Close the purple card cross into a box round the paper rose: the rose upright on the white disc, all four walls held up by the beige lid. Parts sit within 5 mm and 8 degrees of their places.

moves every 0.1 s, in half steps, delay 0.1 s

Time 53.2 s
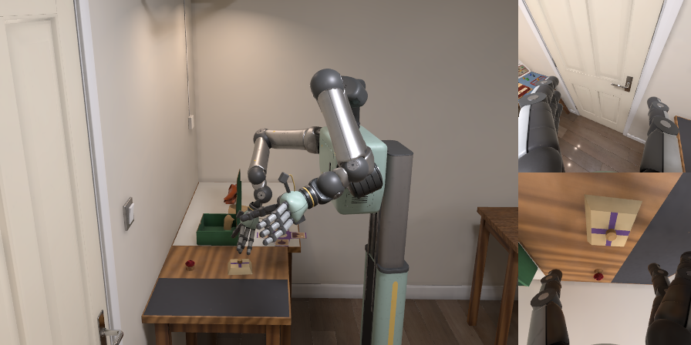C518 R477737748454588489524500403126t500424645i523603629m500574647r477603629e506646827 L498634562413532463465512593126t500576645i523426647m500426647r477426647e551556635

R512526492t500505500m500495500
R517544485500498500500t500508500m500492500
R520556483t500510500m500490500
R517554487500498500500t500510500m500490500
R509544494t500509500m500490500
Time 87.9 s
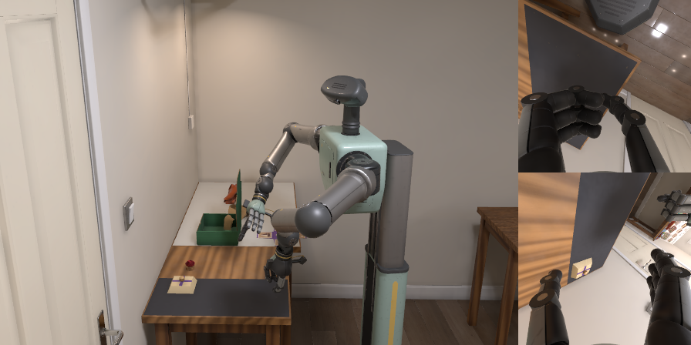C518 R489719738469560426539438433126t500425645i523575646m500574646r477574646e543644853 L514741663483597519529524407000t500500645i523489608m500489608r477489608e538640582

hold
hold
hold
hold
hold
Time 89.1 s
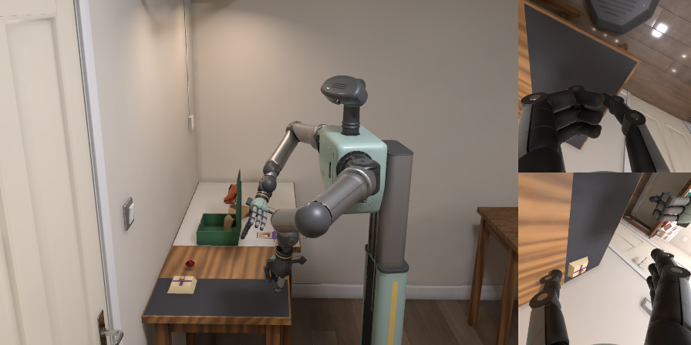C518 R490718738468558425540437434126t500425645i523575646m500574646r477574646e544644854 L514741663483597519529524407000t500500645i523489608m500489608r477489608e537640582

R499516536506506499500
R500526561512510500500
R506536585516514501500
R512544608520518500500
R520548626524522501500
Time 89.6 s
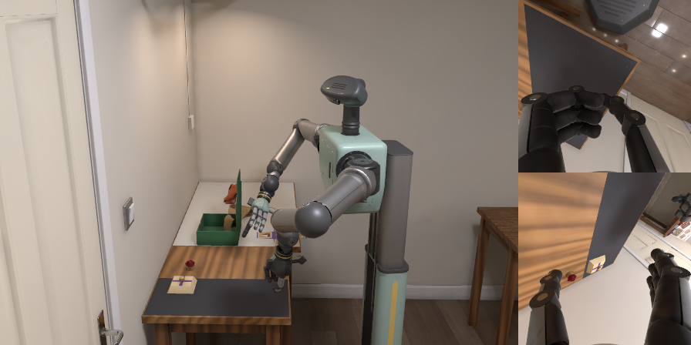C518 R491728761459568439530447421126t500425645i523575646m500574646r477574646e557640857 L514741663483597519529524407000t500500645i523489608m500489608r477489608e538640582

R532550641529522499500
R544546651531522496500e588464509
R556540653533522496500e593462502
R569534650534522494500e591458495
R577526639530520492500e582456489
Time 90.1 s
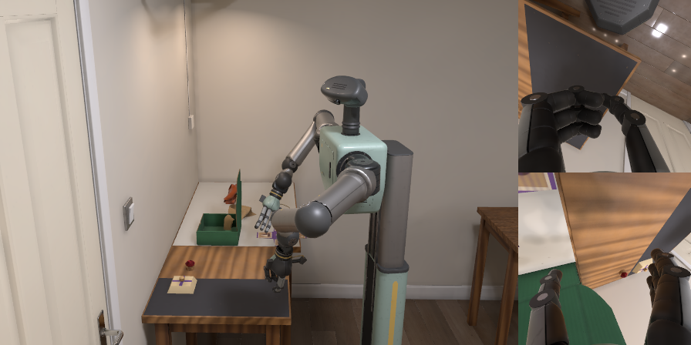C518 R506740803453584471510473404126t500425645i523575646m500574646r477574646e582629859 L514741663483597519529524407000t500500645i523489608m500489608r477489608e537640582

R580518625528518491500e572456485 L502500498
R573510606526514493500e564462484
R567504586522512492500e554472482
R553500565518510493500
R535500539511506496500
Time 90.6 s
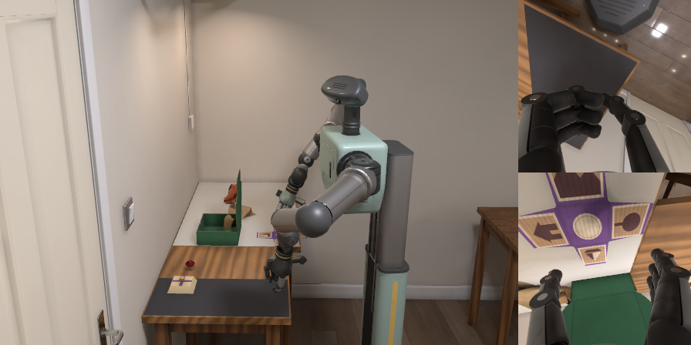C518 R523742828457590494498492400126t500425645i523575646m500574646r477574646e598619854 L514741663483597519529524407000t500500645i523489608m500489608r477489608e537640582

R517498518
hold
hold
hold
R501522494
R500546492
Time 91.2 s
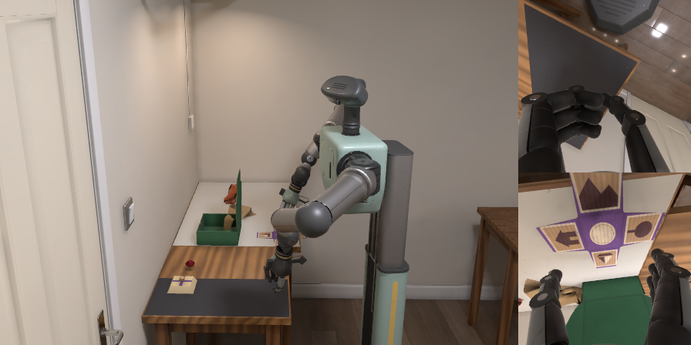C518 R525744829457590495497493400126t500425645i523575646m500574646r477574646e598619854 L514741663483597519529524407000t500500645i523489608m500489608r477489608e537640582

R497560493
R497564493
R499552496502500500500e436530514
R502536498e441518509
R505522497e460506507
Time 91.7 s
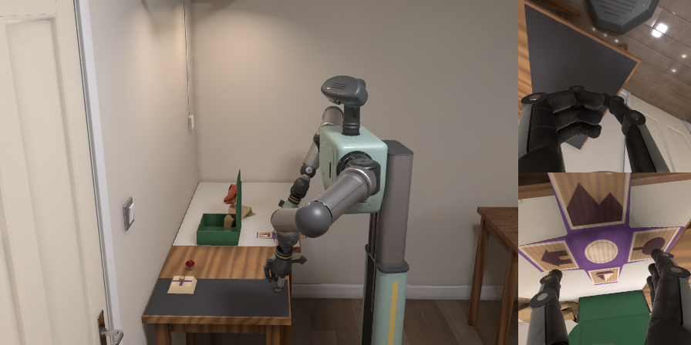C518 R524759828457590495497493400126t500425645i523575646m500574646r477574646e582628858 L514741663483597519529524407000t500500645i523489608m500489608r477489608e537640582

R503510496e477508502
R502502498e490504500
hold
hold
Ri500499500
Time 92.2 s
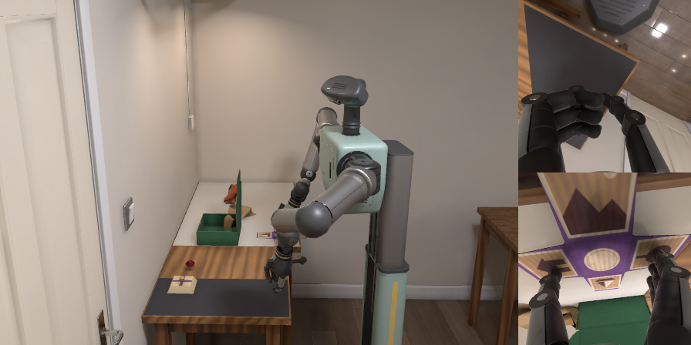C518 R524760827457590495497493400126t500424644i523575646m500574646r477574646e580628859 L514741663483597519529524407000t500500645i523489608m500489608r477489608e537640582

R502502498
R500502490500496500500t500501501
R496502481500494500500t500501501i500499501
R490502466500492500500
R485502452500490500500
R484504448500490500500i500498501
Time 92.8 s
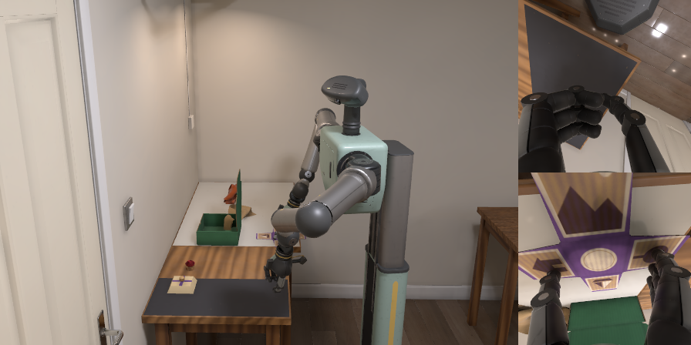C518 R521761819458590492504493400126t500423644i523575646m500574646r477574646e577630859 L514741663483597519529524407000t500500645i523489608m500489608r477489608e537640582

R484504448500488500500t500503502
R484504448500488500500
R484504446502488500500t500504502i500498501
R484504448502488500500
R484504448500490500500t500504501i500497501
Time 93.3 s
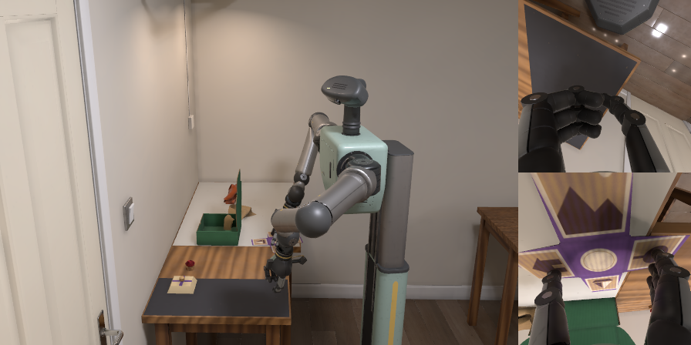C518 R517761807459591488513493401126t500423645i523575646m500574646r477574646e569635859 L514741663483597519529524407000t500500645i523489608m500489608r477489608e537640582

R484504446500490500500
R484504448500488500500t500505501
R482504446500488502500t500506502
R484504446500488500500t500507502i500497501
R484504446500488500500
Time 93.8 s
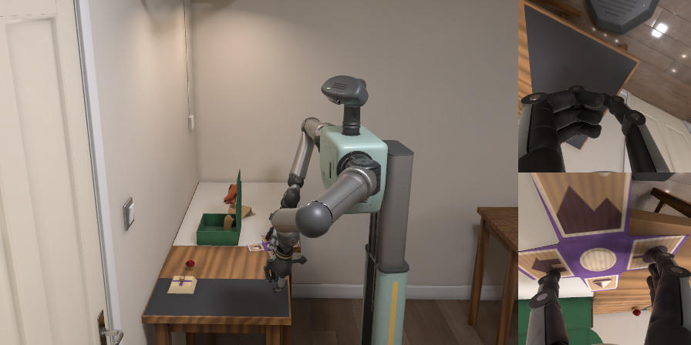C518 R511760792461591484524493403126t500423644i523575646m500574646r477574646e560641858 L514741663483597519529524407000t500500645i523489608m500489608r477489608e537640582

R484506448500488500500t500507503i500496501
R484506448500488500500t500507503
R484506446500488502500
R484506448500488502500t500508503i500497502e448524482
R484506448500488500500e445522479
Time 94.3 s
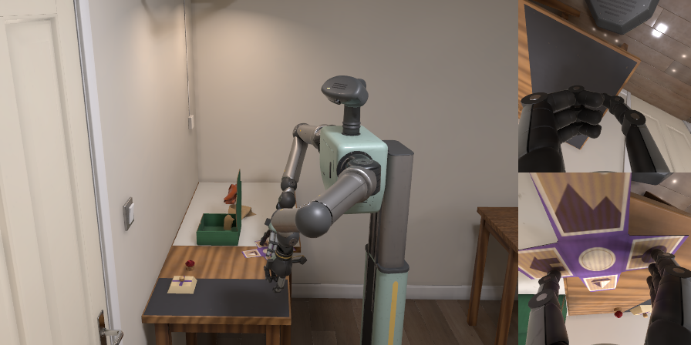C518 R507760778462590480535494406126t500423644i523575646m500574646r477574646e549647855 L514741663483597519529524407000t500500645i523489608m500489608r477489608e537640582

R482506448500488500500t500508504e447524478
R485504450498488500500e457522479
R483504450498488500500i500496502
R485506452500490500500t500508503
R489506461500492500500
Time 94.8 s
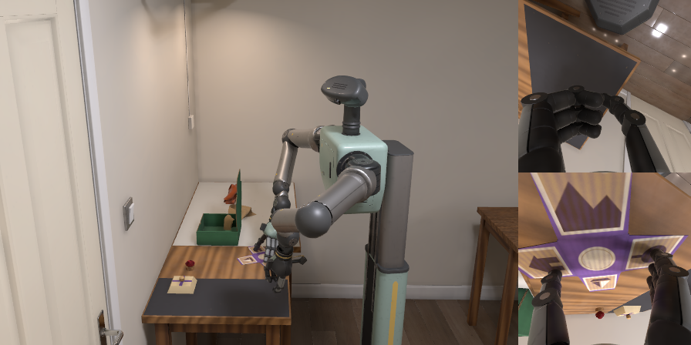C518 R502760766464591477543494410126t500425645i523575647m500574646r477574646e537653849 L514741663483597519529524407000t500500645i523489608m500489608r477489608e537640582

R491506472498492500500
R497506485
Ri500495501
hold
Ri500495501
R500506498
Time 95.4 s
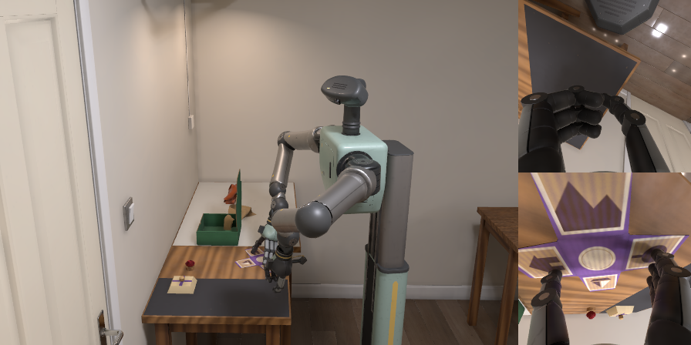C518 R501760762465590476546494411126t500424645i523575646m500574646r477574646e534654847 L514741663483597519529524407000t500500645i523489608m500489608r477489608e537640582

R498506489498498500500
R494506478498496500500
R488508465500492500500t500507503
R484508454500488500500i500496502
R483510450500488500500
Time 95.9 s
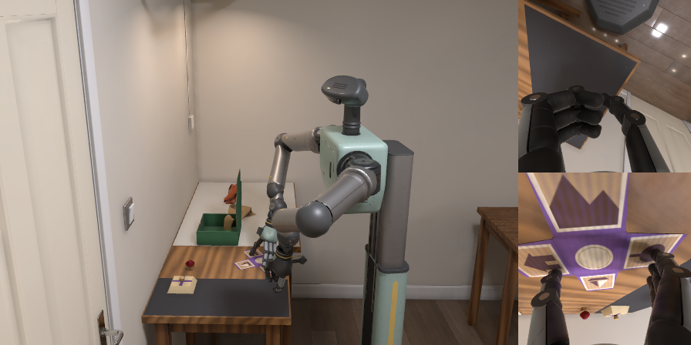C518 R499760755467590474551494414126t500424645i523574646m500574646r477574646e528657843 L514741663483597519529524407000t500500645i523489608m500489608r477489608e537640582

R484510448500488500500
R484510448500488500500e453516458
R482510448498490500500e455514459
R482510448498490500500e459514458
R484510448500488500500
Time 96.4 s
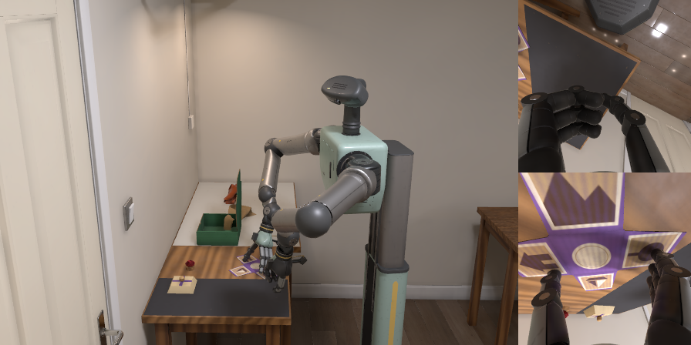C518 R494760742470591470559493419126t500423645i523574646m500574646r477574646e516660833 L514741663483597519529524407000t500500645i523489608m500489608r477489608e537640582

R484510448500488500500t500509503i500495502
R484510448498488500500
R484510448498488502500
R484510448498488502500t500510503
R484510448500488500500t500510503i500494503
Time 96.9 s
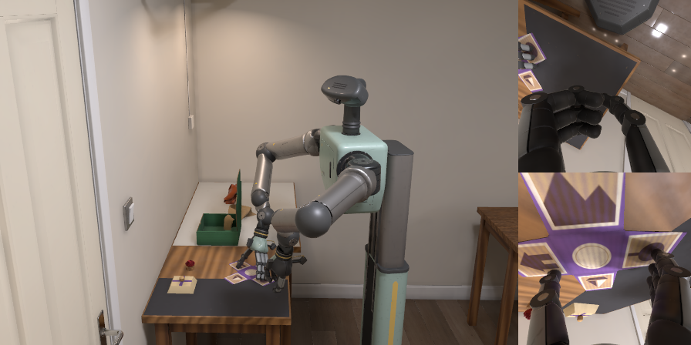C518 R489760727473590467568494427126t500424644i523575646m500574646r477574646e507662822 L514741663483597519529524407000t500500645i523489608m500489608r477489608e537640582

R484510446500488500500
R484510448498488500500i500493503e473506452
R483510450498488500500i500492503
R484510448498488500500t500510504
R486510448498488500500
